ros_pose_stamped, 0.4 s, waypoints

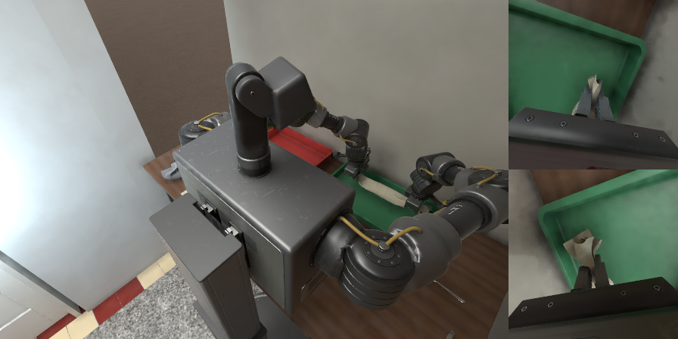R 654 -196 876, 29 1 -96, -96 -1 -29, 7. L 652 54 877, 29 0 -96, 96 1 29, 9. Base. Camera -192 -310 1755, 45 58 -68, 73 -67 -9
right_pose: {position: {x: 0.6535, y: -0.1960, z: 0.8758}, orientation: {x: -0.703, y: 0.697, z: -0.100, w: 0.104}}
right_gripper: {position: 0.0071}
left_pose: {position: {x: 0.6519, y: 0.0545, z: 0.8770}, orientation: {x: 0.697, y: 0.702, z: 0.104, w: 0.104}}
left_gripper: {position: 0.0090}
base: {forward: 0.0000, left: 0.0000, turn_left: 0.000}

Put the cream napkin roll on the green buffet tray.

right_pose: {position: {x: 0.6609, y: -0.1968, z: 0.8540}, orientation: {x: -0.702, y: 0.696, z: -0.109, w: 0.108}}
right_gripper: {position: 0.0059}
left_pose: {position: {x: 0.6597, y: 0.0538, z: 0.8543}, orientation: {x: 0.696, y: 0.701, z: 0.110, w: 0.110}}
left_gripper: {position: 0.0069}
base: {forward: 0.0002, left: 0.0000, turn_left: 0.000}
